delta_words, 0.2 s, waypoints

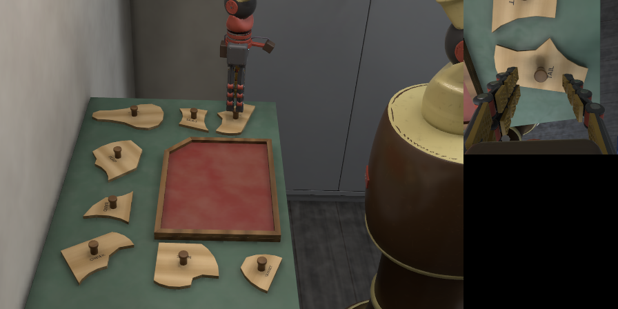R 47 943 1542, 0 100 -1, 11 1 99, 60. Base. Camera 1017, 2 59 81, 100 -4 0

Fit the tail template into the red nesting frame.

R down 3 tipaway 0 B500500500
